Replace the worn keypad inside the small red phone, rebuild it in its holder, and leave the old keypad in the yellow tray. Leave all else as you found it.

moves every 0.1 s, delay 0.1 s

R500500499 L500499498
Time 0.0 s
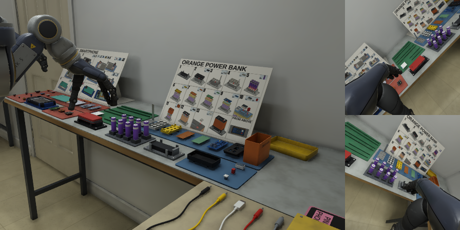C516 R444553452500600500579500561096t515488623i521606624m504606625r487607622l472604602e381557405 L371537509500600500421500439096t515512623i521394624m504394625r487393622l472396602e307548484

Rm500498500
Ri498500500m500481499r500489501l500498501
R500499498i496500500m500456485r500458494l502476507
Ri495500500m502444462r502436467l506446496
Rm502458456r503448447l507438468
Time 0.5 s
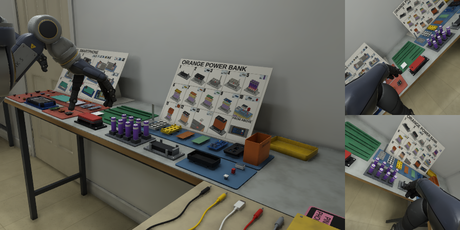C516 R444552452500600500579500561081t515488623i518606624m504562610r488564615l474578609e381557405 L371537509500600500421500439096t515512623i521394624m504394625r487393622l472396602e307548484

Ri498500500m502481468r502475456l504461454
Rl502488462
Rm500499493
Rm500500495r500501495l501501494
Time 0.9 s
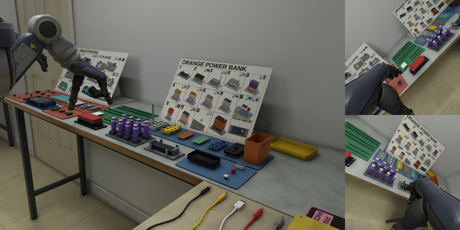C516 R444552452500600500579500561072t515488623i516605624m506543577r490539571l479539561e381557405 L371537509500600500421500439096t515512623i521394624m504394625r487393622l472396602e307548484

R500499499r500500498l500500498
R501498501502500500500r500500498
R503495503504500499500r500500498e504502502
R506492505505500499500r500500498e508503505
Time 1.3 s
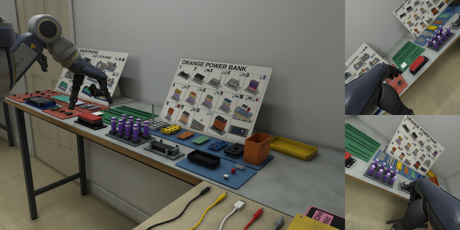C516 R445551453501600502579498561072t515488623i516605624m506544574r490539568l478539560e382557406 L371537509500600500421500439096t515512623i521394624m504394625r487393622l472396602e307548484

R507488508507500499500r500501499e511503508
R509485511510500498500r500501499e514505508
R510481513512500498500e517506510
R511478514513500497500e520506511 L500499499
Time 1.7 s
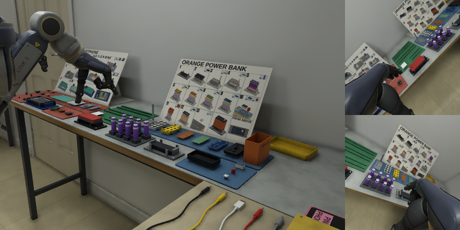C516 R450544459504598518579486559072t515488623i516605624m506544574r490540566l478539560e388559409 L371537509500600500421500439096t515512623i521394624m504394625r487393622l472396602e307548484

R511475515514499497500e523507511
R511473515515498496500e526507510
R510472515515497496500e530508510
R508471514515496496500e533509509
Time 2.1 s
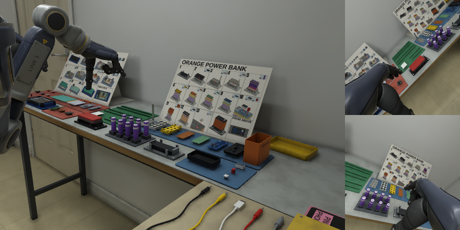C516 R454533466509593536576470557072t515488623i516605624m506544574r490540566l478539560e400562414 L371537510500600500421500439096t515512623i521394624m504394625r487393622l472396602e307548484

R506470513515495495500e535509508
R504471512515494495500e537509505
R502474511513492495500e539508504
R500477508511491494500e541507502
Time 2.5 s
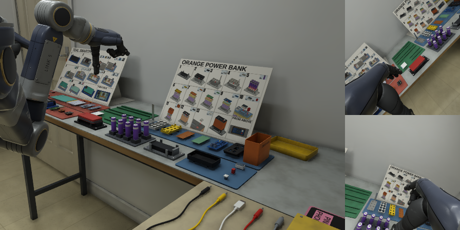C516 R457521473512583555568452556072t515488623i516605624m506544574r490540566l478539560e416565416 L371537510500600500421500439096t515512623i521394624m504394625r487393622l472396602e307548484

R499480505508491493500e542505501
R500482503505490492500e543501501
R502486501502490491500e544497500
R505489497499491490500e545494498
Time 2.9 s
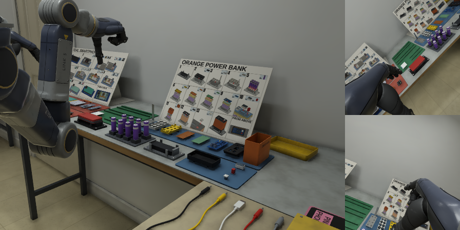C516 R457513476514577562553441561072t515488623i516605624m506544574r490540566l478539560e435566416 L371537510500600500421500439096t515512623i521394624m504394625r487393622l472396602e307548484

R508492494496492488500e546491496
R511495492494493487500e548489493
R513500490491494487500e548488490
R514505489490496487500e547487485
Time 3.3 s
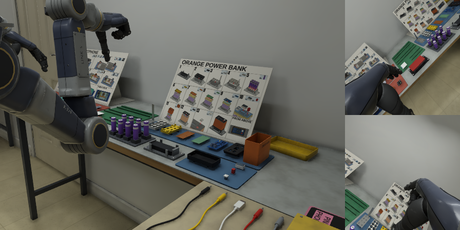C516 R462511473523580556534440572072t515488623i516605624m506544574r490540566l478539560e455561412 L371537510500600500421500439096t515512623i521394624m504394625r487393622l472396602e307548484

R514509487490497489500e546487480
R512512484490498493500e544486477
R508515482490499497500e542485474
R505519481491501501500e539484470
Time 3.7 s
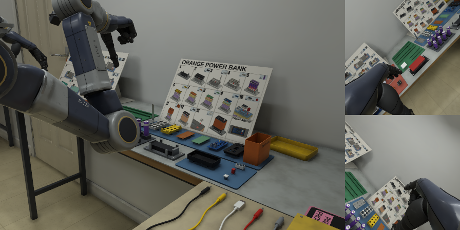C516 R467518465530585542526450583072t515488623i516605624m506544574r490540566l478539560e474555402 L371537510500600500421500439096t515512623i521394624m504394625r487393622l472396602e307548484

R503523480492504504500e536483467
R502528478492507508500e532483466
R501532475492509510500e528483465
R501533474492511511500e525483464
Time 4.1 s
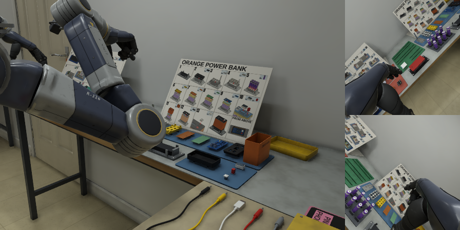C516 R467532455524593529541464584072t515488623i516605624m506544574r490540566l478539560e488548386 L371537510500600500421500439096t515512623i521394624m504394625r487393622l472396602e307548484

R502534472492512511500e520483465
R503533471492513511500e516485467
R504532471492513511500e512487470
R505529472492513510500e510487472
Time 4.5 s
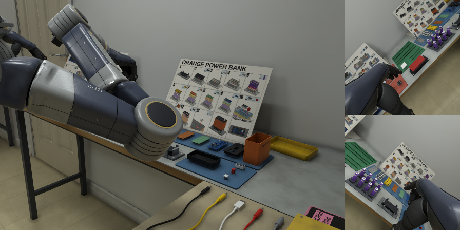C516 R468547442512598514561481577072t515488623i516605624m506544574r490540566l478539560e495542371 L371537509500600500421500439096t515512623i521394624m504394625r487393622l472396602e307548484

R505527472492513508500e508488475
R504523473493512507500e506489476
R503520476494511506500e504491480
R502516479495509505500e502493484
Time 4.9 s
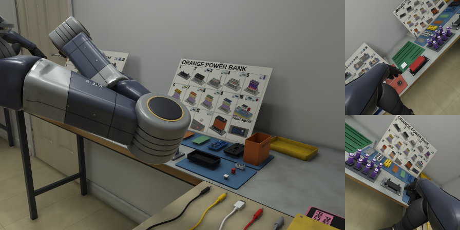C516 R469556432504600505574494567072t515488623i516605624m506544574r490540566l478539560e497537360 L371537509500600500421500439096t515512623i521394624m504394625r487393622l472396602e307548484

R501512483496507503500e502494488
R501508488497505502500e501495493
R501505493498503502500e500496496
R500502496e500499497
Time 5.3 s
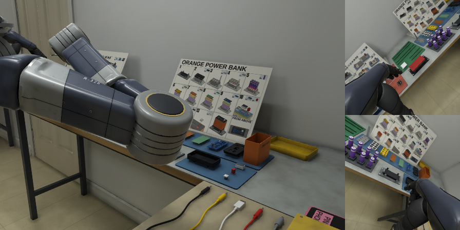C516 R469560427500600500579500561072t515488623i516605624m506544574r490540566l478539560e497536356 L371537509500600500421500439096t515512623i521394624m504394625r487393622l472396602e307548484

hold
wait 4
R500499498
hold
hold
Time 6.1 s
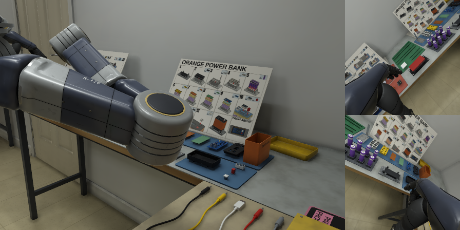C516 R469560427500600500579500561072t515488623i516605624m506544574r490540566l478539560e497536355 L371537509500600500421500439096t515512623i521394624m504394625r487393622l472396602e307548484

hold
B501501501
B503507503
B506517506
B509527509
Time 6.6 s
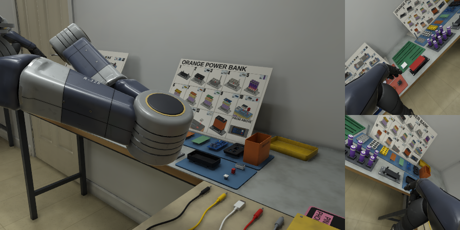C516 R468560430499600501579500562072t515488623i516605624m506544574r490540566l478539560e497536360 L369536512500600500421500438096t515512623i521394624m504394625r487393622l472396602e305548487

B512536513
B515545516
B517552519
B519556520
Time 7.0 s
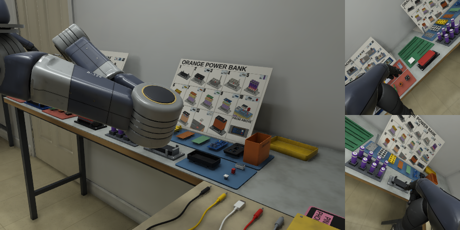C516 R461560449500600500576500565072t515488623i516605624m506544574r490540566l478539560e491536384 L359537528500600500424500435096t515512623i521394624m504394625r487393622l472396602e294548502

R498499500 B520560522
B521563523
B521563523
B521562522
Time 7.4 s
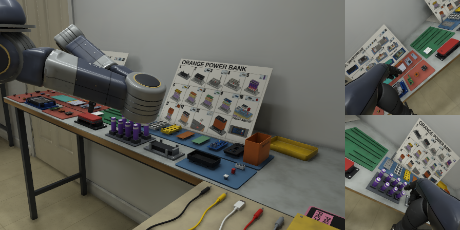C516 R447560482500600500572500570072t515488623i516605624m506544574r490540566l478539560e482536419 L340537553500600500428500430096t515512623i521394624m504394625r487393622l472396602e277548522

B520560522
B518556521
B517550518
B515543515
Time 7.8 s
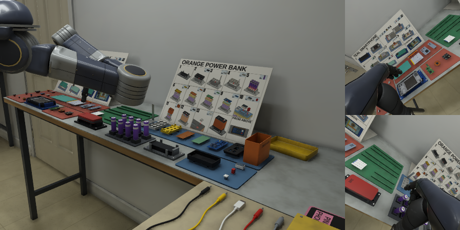C516 R430560515500600500567500575072t515488623i516605624m506544574r490540566l478539560e471535450 L318537578500600499433500425096t515512623i521394624m504394625r487393622l472396602e260548540

B512535513
B509526510
B506516506
hold
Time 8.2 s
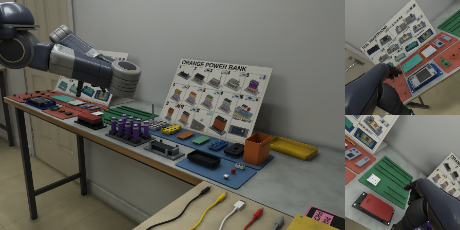C516 R422560528500600500564500577072t515488623i516605624m506544574r490540566l478539560e465536464 L308537588500600499436500423096t515512623i521394624m504394625r487393622l472396602e252548549

hold
hold
hold
hold
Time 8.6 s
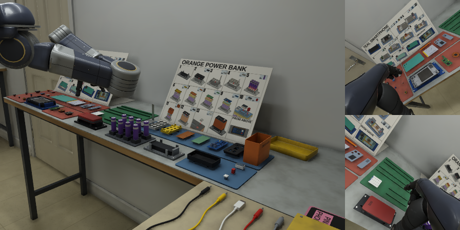C516 R423560527500600500564500576072t515488623i516605624m506544574r490540566l478539560e465536465 L309537587500600500436500423096t515512623i521394624m504394625r487393622l472396602e252548549

hold
hold
hold
hold
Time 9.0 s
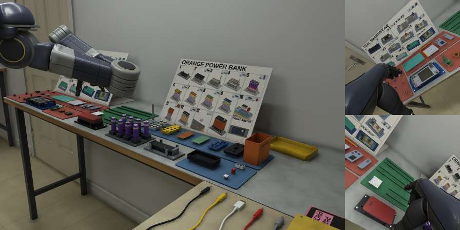C516 R422560528500600500564500577072t515488623i516605624m506544574r490540566l478539560e465535465 L309537588500600500436500423096t515512623i521394624m504394625r487393622l472396602e252548549

R498511500t500508501i500492501e501497497
R495524502t500512501i500489501e502496495
R493534502t500512501i500488501e500504496
R492540503t500512500i500487500e496513498
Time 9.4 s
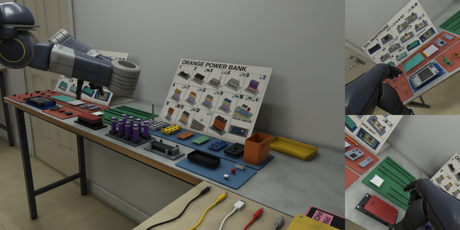C516 R421567529500600500564500577058t515497624i516596625m506544574r490540566l478539560e465535464 L309537588500600500436500423096t515512623i521394624m504394625r487393622l472396602e252548549

R494538502t500507500i500493500e495516497
R496532500t500506500i500494500e496513495
R498524499t500504500i500496500
R499516499t500514500i500485500m500500498r500500498l501500498
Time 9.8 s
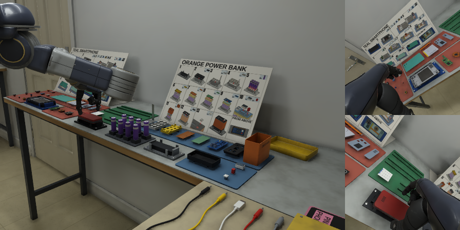C516 R419582530500600500564500577044t515506624i516586625m506544574r490540566l478539560e464541462 L309537588500600500436500423096t515512623i521394624m504394625r487393622l472396602e252548549

R500508499t500504500i500495500m501500500r501500500l501500500
Rt500499500i500502500r500500501
Rt500495500i500507500m500500501r500500501l500500501
hold
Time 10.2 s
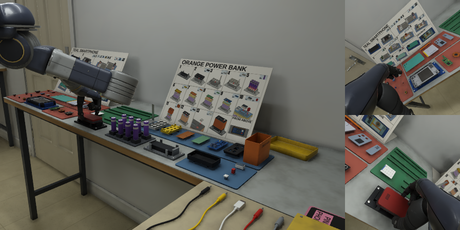C516 R419586530500600500564500577037t515511624i516581625m507544574r490540566l479539559e463542461 L309537588500600500436500423096t515512623i521394624m504394625r487393622l472396602e252548549

Rt500504500i500495500
Rt500513500i500488500
R500500499
Rt500511500
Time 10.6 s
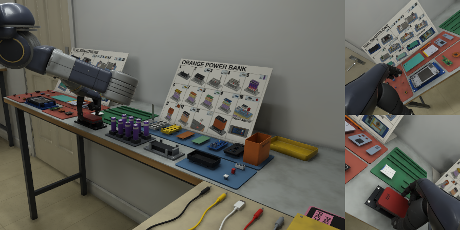C516 R419586530500600500564500577029t515517625i515577626m506544574r490540566l479539560e463542461 L309537588500600500436500423096t515512623i521394624m504394625r487393622l472396602e252548549

Rt500501499
Rt501508498i501488498m500500497r500500497l500500498
Rt502515497i502481496l501500497
Rm500500497r500500497
Rt501519497i502480496m500500497r500500497l501501497
R499497499t501519496m500500497r500500497
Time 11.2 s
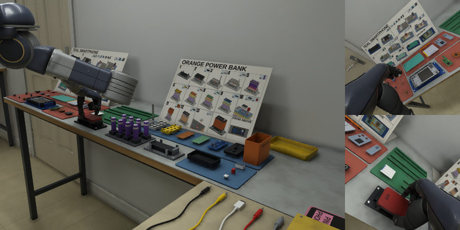C516 R419586530500600500564500577027t515518624i515576625m506544571r490540563l479539557e463542461 L309537588500600500436500423096t515512623i521394624m504394625r487393622l472396602e252548549

R499495499m500500497r500500497l500500498
R500492499t501518496m500500497r500500497l500500498
R501488500
R508486506m500500497r500501497l500501498
